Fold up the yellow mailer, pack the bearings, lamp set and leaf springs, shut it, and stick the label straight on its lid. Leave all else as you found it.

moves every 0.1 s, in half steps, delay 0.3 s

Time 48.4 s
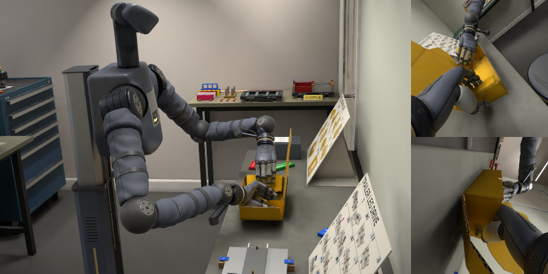C516 R544673636587549501502494600000t514540624i521554625m503552625r488552621l473550610e449637554 L540670685498599486515514598047t515484624i521423625m504422625r487422622l473420609e487641761

Rt505527487i498486494m499490495r501496498 L500524504515500498500i500504500m500503500r500503500l500503500
Rt501509497i498495498m499496498r500499499 L503520505t500496500i500503500m500503500r500503500l500503500
Rt500499500i502501500m499500500r499501500l500501500 L502518508503500498500t500496500i500503500m500503500r500503500l500503500
R501512497t500498500i500502500m500502500r499502500l500503500 L502516503i500503500m500503500r500501500l500503500
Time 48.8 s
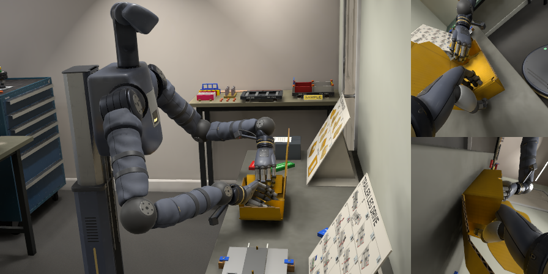C516 R544673635587549501502494600000t515541624i520554625m507553625r488553621l473550610e449637554 L540674685499600497515503599037t515477624i521427625m504423625r487427622l472425609e488640760

Rt500497500i500504500m500504500r500503500l500504500 Lt500497499i500503500r500501500l500503500
R503510498t501496500i500504500m500504500r500504500l500505500 L503510505r500501500
R502504499t501487500i500511500m500513500r501509500l500516500 L502510511
R497494499t501481500i500518500m500515500r500520501l499521500 L503508512t500498500i500502500m500501500
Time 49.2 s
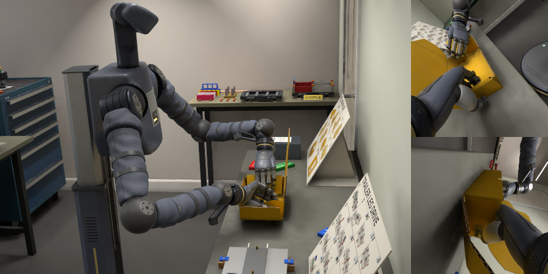C516 R543673635587549501502494600002t514538624i521556625m504554626r487554621l473552609e449637553 L540676686501600499515501599029t515473624i521429625m504427625r488430622l472429609e488640760

R494478501t500480500i500519500m500518500l500524500 L503508512
R486450499500502500500t500487500m500514500l500515500 Lt500496500i500505500m500503500r500501500l500502500
R477430493503504505500r500508500l501508499 Lt500494499m500503500
R471428466516510523500 Lt500493498i500506499m500504499r500501500l500502500
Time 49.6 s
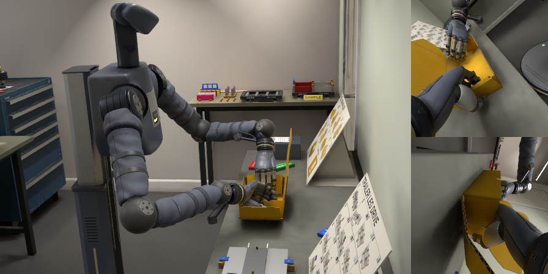C516 R542672635587550501502494600030t515524624i521570626m504568625r488569622l472570610e449636553 L541677687500600499515500599027t515471623i521430625m504428625r488430622l472430609e488640760

R466436439529516538500 Lt501492498i500507499m500504499r500502500l500503500
R467452420537518550500 Lt501491498i500508498m500504499
R469466416539518554500 Lt501491497i500508498m500504499
R476480428535518547500 Lt501489497i499509498m500504499r500502500
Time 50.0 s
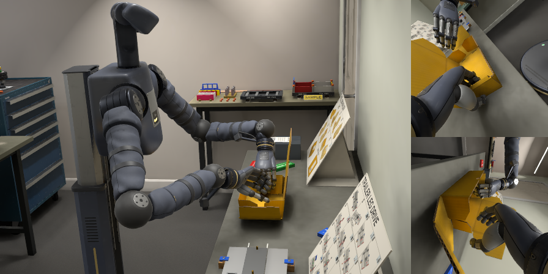C516 R537658631581559501508487599050t515514624i521579625m504579625r487579622l473581609e447630547 L541677688500600500515500599022t515468623i521432625m504430625r488431622l472432609e488640761

R484492445528516539500 Lt501488496m500504499l500501500
R486498453526514536500 Lt501487496i499509498r500502499
R486500453527514538500 Lt502486496i500510498m500504499r500503499
R484506454528514539500e477474493 Lt502485496m500505499
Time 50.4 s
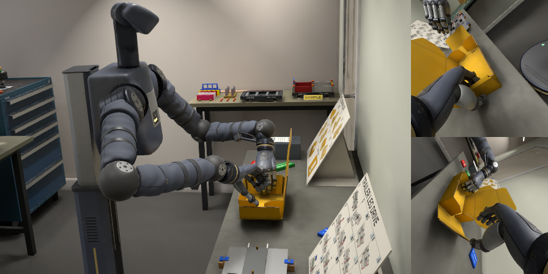C516 R530653615555583510529469591050t515514624i521579625m504579625r487580622l473582609e443605534 L541677688500600500515500599020t515467623i521433625m504432625r488433622l472435609e488640761

R484508454529516541500e476486495 Lt502484495i500511497r500502500
R481516448534518545500 Lt502482494i500512497m500506499l500501500
R481524444538518549500 Lt502481493i499513496m500506498r500502499l500502500
R486538464528514537500 Lt502480493i499514496m500507498r500503499
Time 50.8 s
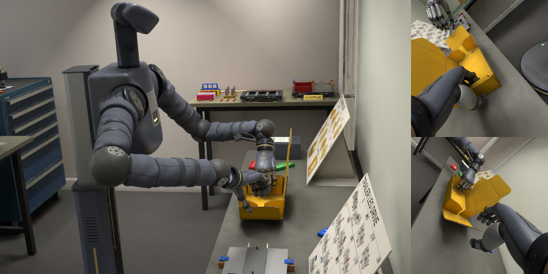C516 R526654605532592522547464580050t515514624i521579625m504579625r487580622l473582609e439595531 L541677688500600500515500599018t515466623i521434625m504433625r487434621l472435609e488640761

R494550490514508520500 Lt502479492i499514496
R499548505505502509500 Lt503478491i500515495
R500534504503502505500 Lt503477490i500515495m501507497l501501500
R499518503
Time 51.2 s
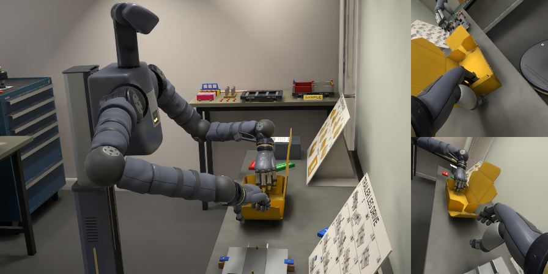C516 R522660597509591540566465566050t515514624i521579625m504579625r487580622l473582609e436595531 L541677688500600500515500599016t515466623i521435625m504434625r487434621l472437609e488640761

Lt503476490i499516495m501508497r501503499
R500500500 Lt503476490i499517494m500508497l500502500
Lt503475489i499518494
hold
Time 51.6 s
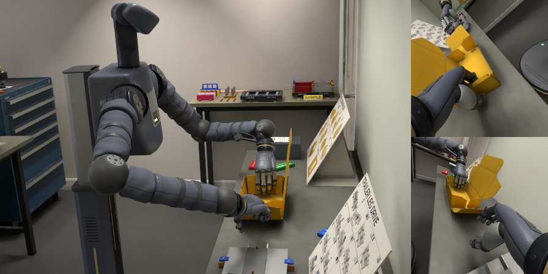C516 R522667597506591542568466564050t515514624i521579625m504579625r487580622l473582609e438600532 L541678688500600500515500599014t516464622i521436625m504435625r487435621l473437609e488640761

Lt503473488i499519494m500509497
R501500506
R504502523 Lt504471486i499520492
R508498542
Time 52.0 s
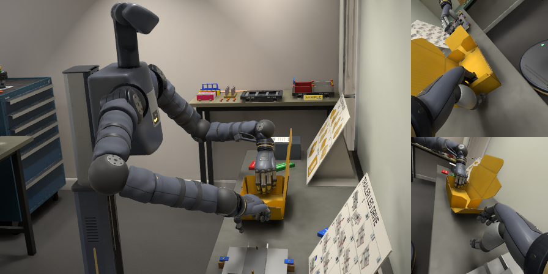C516 R522666597506591542568466564050t515514624i521579625m504579625r487580622l473582609e438600532 L541678688500600500515500599013t516464622i521436625m504435625r488435621l472438609e488640761

R511478554 Lt504471485i499521491m501509495r500503499
R511458563
R513454569
R512460576500498500500
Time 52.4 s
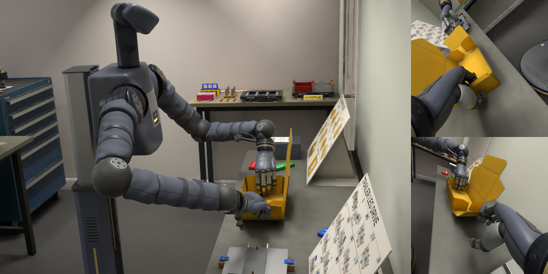C516 R523666603506591542568466565050t515514624i521579625m504579625r487580622l473582609e439602533 L541678688500600500515500599012t516463622i520436625m504436625r488436621l472438609e488640761

R515472581501492497500
R517486580500488493500i500501500e554534521
R517500576499484491500
R516508567499480491500
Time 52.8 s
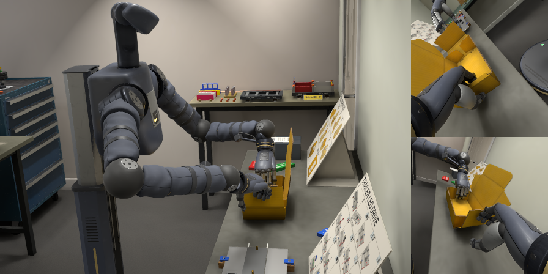C516 R525657619506591541567466566050t515514624i521579625m504579625r487580622l473582609e446604534 L541678688500600500515500599011t516462622i519436625m504436625r488436621l472439609e488640761

R516518555498474489500i500502500 Lt503472487r500502500
R515524542496470486500t500498500i500504500m500502500r500502500l500502500
R515526526497464483500i500505500
R515528514496462481500t500497500i500505500m499503500r500503500l500503500
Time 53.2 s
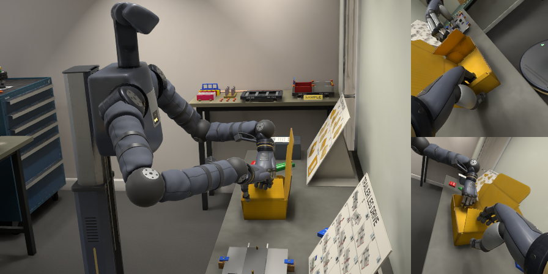C516 R529657634506591542556462574050t515514624i521578625m504579625r487580622l473582609e457612539 L541678688500600500515500599011t516462622i519436625m504436625r488436621l472439609e488640761

R514528508495462484500i500501500m499504500 Lm500509496r500503499
R510528506490468487500t500501500i500498500m499502500r500499500l500499500
R509526507480478493500t500501500r500499500l500499500
R504524507470488501500t500504500i500495500m500496501r500496500l500496500
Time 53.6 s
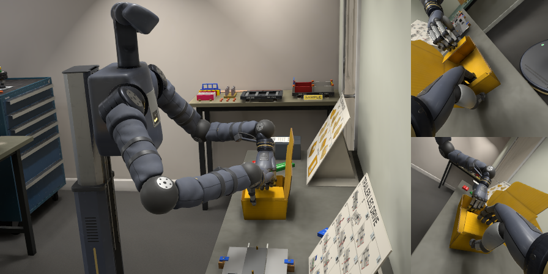C516 R532663639507591541529459586055t515512624i521583625m504581625r487582622l473584609e464621546 L541678688500600500515500599011t516462622i519436625m504436625r488436621l472439609e488640761

R502524503464494505500t500506500i500498500m501499500r500495500l500496500
R500520500464500505500t500507499i500498500m501499500l500496500
R500512500479502503500
Rt500506499i500497500m500497500r500496500l500496500
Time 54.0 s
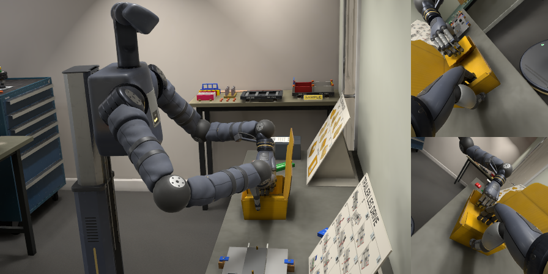C516 R533668640504596527515473595051t515514624i521579625m503581625r487580622l473582609e472622551 L541678688500600500515500599011t516462622i519436625m504436625r487437621l472439609e488640761

R502502499498500501500t500497500i500500501r500501500l500501500
Rt500495501
R500500500t500494501i500501500
R500502500497498499500t500502501i500499500m500500501r500497500l500497500 Lt502473486i501522491
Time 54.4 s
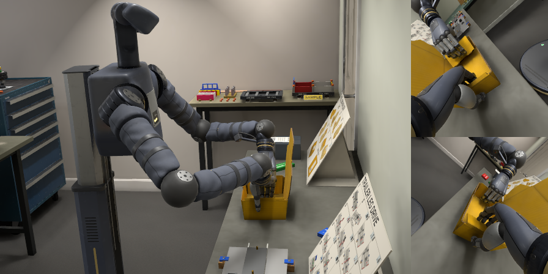C516 R533671640502599514515486598044t515520624i521578625m504580625r487576622l473578609e476620553 L541678688500600500515500599011t516462622i519436625m504436625r487437621l472439609e488640761

R507510496491496501500t501508499i500495499m500499500r500494500l500494500e518492508
R515520494483492503500t501509499m500498500
R512524493480494502500t500507499i500495499m500497499r500496500l500496500
R506522494485498502500i500496500r500497500l500497500
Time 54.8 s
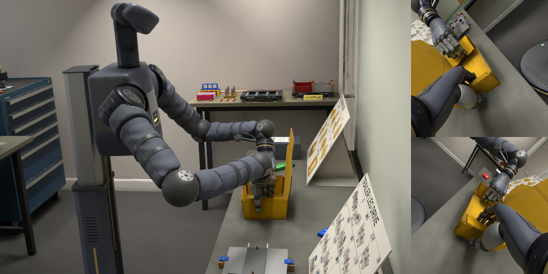C516 R534671640502599512514488598046t515517625i521577626m504578625r487576622l473578609e477620553 L541678688500600500515500599011t516462622i521436625m504436625r487437621l472439609e488640761

R500518493491500501500t500503500m500498500 Lt501474487i498521491
R498518492t500503500i500497500m500498500l500498500
R498516497t500503500m500498500r500499500l500498500
R500514500i500498500m500498500
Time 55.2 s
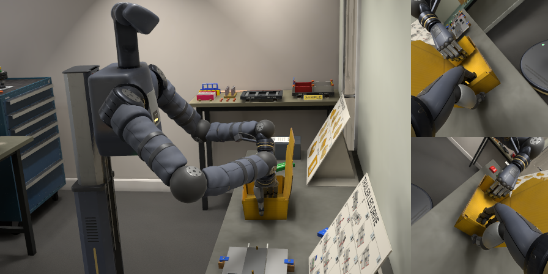C516 R535675638500600501511499599034t515525624i521571625m504575625r488571622l472573609e482618556 L541678688500600500515500599010t516461622i522436625m504436625r487437621l472439609e488640761

R500512496r500499500
R498510489t500503499
R497510488t500504499i500498500m500499500r500499500
R497508488 Lt502475488i501522491
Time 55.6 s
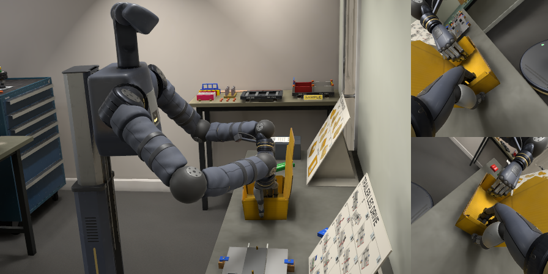C516 R535676638500600500511500599030t516526624i521569624m504573625r488569622l472571609e482619556 L540678688500600500515500599010t515461622i520436625m504436625r487437621l472439609e488640761

hold
Rt500503500i500496500r500498499
R499508494t500506499i499493500m500497500l500497500
Rt500507498i499492499m500496499
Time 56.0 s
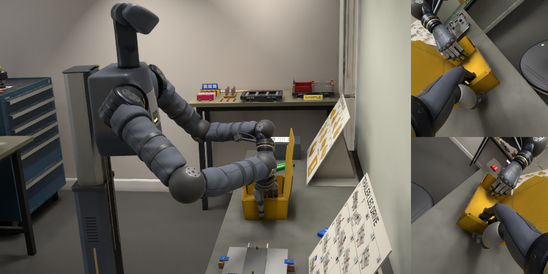C516 R535677637500600500511499599027t516529623i521570625m504572625r487570622l472570609e481619556 L541678688500600500515500599010t516461622i522436625m504436625r487437621l472439609e488640761

Rt501508498i499491499m500495499l500497500
Rt501509497i500491498
Rt501509497i500490498r500498500
Rt501510497
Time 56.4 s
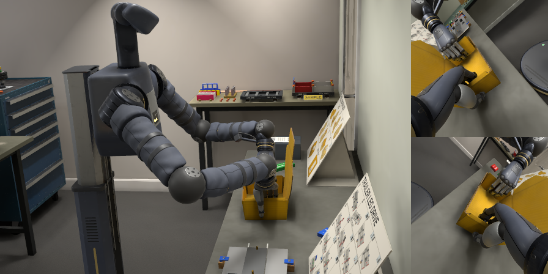C516 R535677637500600500511499599024t515531623i521569625m504571625r487570621l472568609e481619556 L541678688500600500515500599009t517461622i523437625m504436624r487437621l472439609e488640760

Rt501511497i500490498m500496499r500498500
Rt501512497i500489498r500497499 Lt500476489
Rt501513496i499489497
Rt502515495i499487497m500494499r500497499l500498500
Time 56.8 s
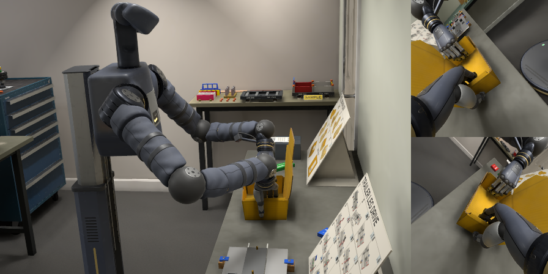C516 R535677636500600500511500599022t515532622i521568625m504570625r487569622l472567609e481619556 L541678688500600500515500599009t517461622i523437625m504436624r487437621l472439609e488640761

Rt502516495i499486497
Rt502517494i500485496
Rt502518494m500494498
Rt502519493i499485496r501497500
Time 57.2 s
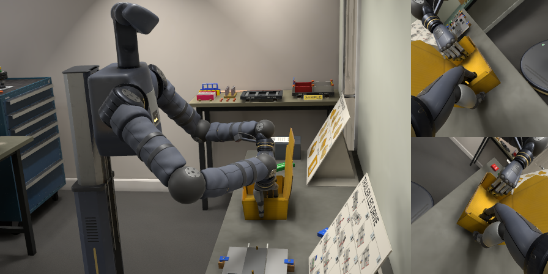C516 R535677636500600500511500599020t515533623i521568625m504569625r487568621l472566609e481619556 L541678688500600500515500599009t517461622i523437625m504436624r487437621l472439609e488640761

Rt502520493i499484496m500494498
Rt502521492i499484495m500493498
Rt503523491i500482495m500492498r500496499l500498500
Rt503524490i499481494m500491497r500495499
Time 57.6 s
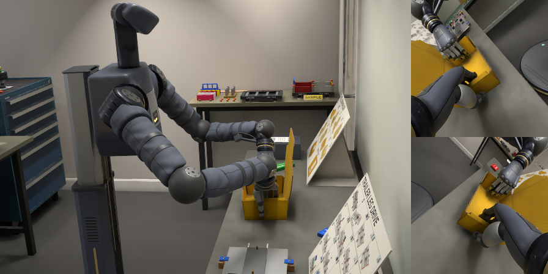C516 R535677636500600500511500599019t515534623i521567625m504568625r488568622l472565609e481619556 L541678688500600500515500599009t517461622i523437625m504436624r487437621l472439609e488640761

Rt503525490i499481494
Rt503526489i499480494 Lt499477489i497523490
Rt503527488i499480493m501491497r500495499
Rt504528488i499479493
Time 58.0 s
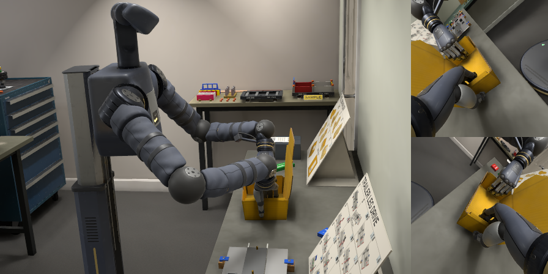C516 R535677636500600500511500599018t515534623i521566625m504567625r488567622l472564609e481619556 L541678688500600500515500599009t517461622i523437625m504436624r487437621l472439609e488640761

Rt504529487
hold
R501502497504500500500t504530485i500478492m500490496r501494498 L501500502494496501500
R500500496513498499500 L500498504488490503500
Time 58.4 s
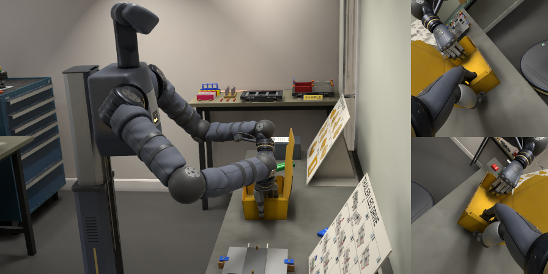C516 R535677636500600500511500599017t515534623i520566625m504567625r487566622l472564609e481619556 L541678688500600500515500599009t516461622i523437625m504437624r487437621l472439609e488640761

R499498494517498497500 L500498504485490502500
R498498492515498498500l501498500 L501496506485494502500
R499500491509500499500 L500498504
R500502493502502499500t503527487i498476490 Lt500478490r501504499l501504499
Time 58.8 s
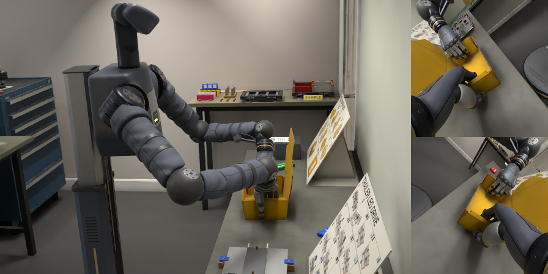C516 R535677636500600506510494599015t516536622i522566626m504567625r488566622l472564609e480619555 L541678688499600494510506599008t516460622i523437625m504437624r487437621l472438610e486641762

R500504493495502499500 L501500502504500500500
R500502496488500500500 L501500502511500498500
R501502497487500501500 L500500500512500497500t500480491m501509496r500505499l501505499
R502502499487502501500t503526488l500497499 L502502499515500498500
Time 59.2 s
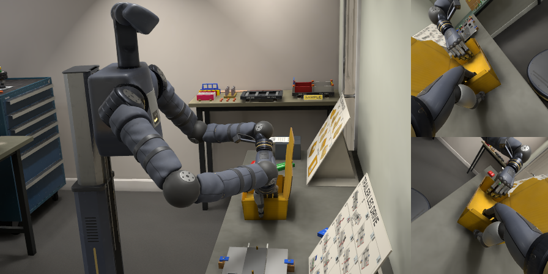C516 R535677635501599510509490599014t516537622i521566626m504567625r488566622l472564609e478620554 L541677688499599490509510599007t515459621i523438625m504436625r488436621l473436610e484642763

R502502499489502502500
L500500500504498500500t501477490i496525489m500510496
hold
hold
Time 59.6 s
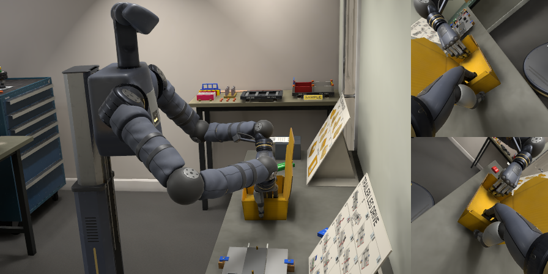C516 R535677635500600501508499600014t516537622i520566625m504566625r488565622l472562609e480619555 L541678688500600499510501600007t516460622i523438625m505437624r488437621l473438609e486641761

hold
hold
Rt502516494i501487496m500494498r500497499l500499500 Lt499486494i494514494m500504498r500502500l500501500
Rt500501500i500499500m500499500r500499500l500499500 Lt500499500i499501500m500501500r500501500l499500500
Rt500499500i500501500m500501500r500501500l500501500 Lt500501500i501499500m500499500r500499500l500499500
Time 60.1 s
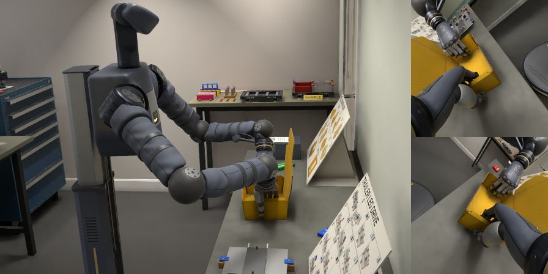C516 R535677635500600500508500600014t515537622i520565625m504566625r488565621l472562609e481619556 L541678688500600500508500600006t517461622i527440625m505439624r488438621l474439609e486641761

Rt500499500i499501500m500501500r500501500l500501500 Lt500502500i502499500m500499500r500498500l500498500
Rl500501500 Lm500500499
hold
Ri500498499 Li500502499r500501499
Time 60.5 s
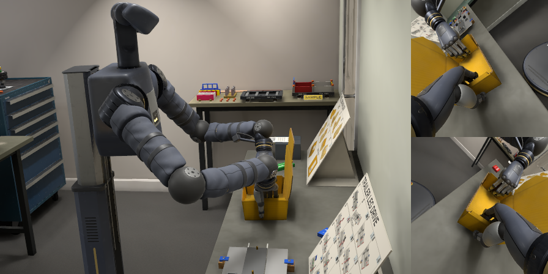C516 R535677635500600500508500600019t515535622i520568626m504568626r487567622l471563609e481619556 L540678688500600500509500600011t517463623i527437626m505436625r488437622l474438609e486641761

R501504497m500498499 L500500500i500503499
R501506497i500497499 L498502497m500502499
R502508499t500496501i501499500l501501500 L496504493i500504499
Rt500505499i501495499m501497499r500498499 L497506495t499495498i493506498m499502499l499502500
R501508497t502519493i500488497m501494498r500497499 Lt501480492i493512496m499505498r500502500
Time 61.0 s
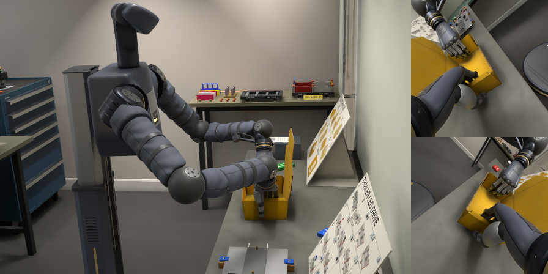C516 R535677635500600500508500600019t516534622i520568625m504569625r487568622l472564609e481619556 L540678687500600500509500600013t517463622i528436625m505435625r488436621l474437609e486641761

R500506496t504531486i500482494m501490497r500495499l500499500 Lt503467484i494517494m500509497r500503499
Rt504530486i499483494l500498500 L502502499500502500500t504469485m500507498r500503499
R500502500i499484494m500492497r501496499 Li499515494m500506498r500503499l500501500
Rt503527487i499484495m500492498r501496499l500498500 Li499516494m500506498
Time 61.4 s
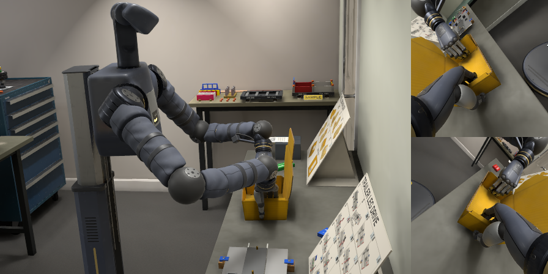C516 R535678635500600500509500600014t516536622i521565624m504566624r487566621l473565609e481619556 L540678687500600500509500600008t515462622i522440624m504438623r488437621l473438609e486641761

L500498496
R499500503
Rm500493497
R501500502 L501498497
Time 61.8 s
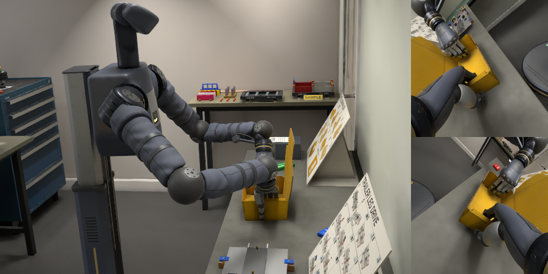C516 R535678634500600500509500600009t516539621i520562624m504563624r488563621l473563609e481619555 L540678688500600500509500600004t515459621i522441624m504440624r488439620l473439609e486641761

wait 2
Rt502515494i500491497m500496498r500498500 Lt505472485i498518493m501509497l500503500
R499498503t500501500i500499500m500499500r500499500
Rt500499500i500501500m500501500r500501500l500502500
Rt500499500i500501500m500501500r500502500
